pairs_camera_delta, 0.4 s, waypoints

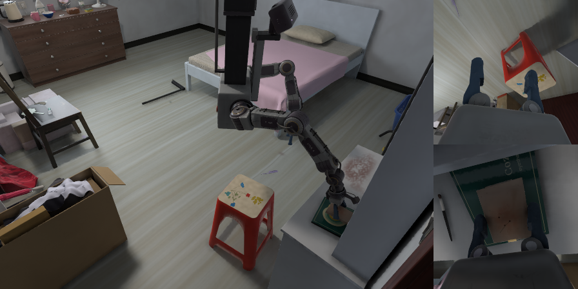R 540 290 1199, 28 87 39, -64 48 -60, 71. L 453 -35 1709, -1 77 63, -7 63 -77, 72. Base. Camera 1798, 1 -77 -63

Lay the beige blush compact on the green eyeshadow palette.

R: position x=+36 y=+33 z=+10 rotation rx=+0.0 ry=+0.1 rz=-0.6 grip=-10 | L: position x=+0 y=+0 z=+0 rotation rx=+0.0 ry=+0.0 rz=+0.0
